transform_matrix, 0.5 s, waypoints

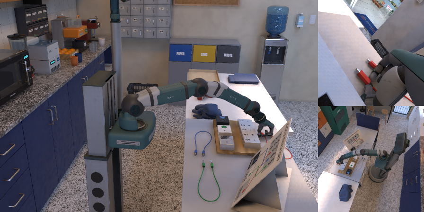R 765 327 -5, -1 3 -100, 93 37 0, 5, tips 18 29 106, 19 52 107, 6 44 71. Base. Camera 379 -1381 855, -13 92 -38, 99 14 1
matrix: -0.366 0.931 -0.007 0.765 0.930 0.366 0.028 0.327 0.028 0.004 -1.000 -0.005; gripper: 0.005; thumb: 0.018 0.029 0.106; index: 0.019 0.052 0.107; middle: 0.006 0.044 0.071
base: 0.000 0.000 0.000

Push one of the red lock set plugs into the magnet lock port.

matrix: -0.075 0.997 -0.012 0.768 0.965 0.076 0.251 0.323 0.252 0.008 -0.968 -0.006; gripper: 0.003; thumb: 0.018 0.030 0.106
base: 0.000 0.000 -0.001
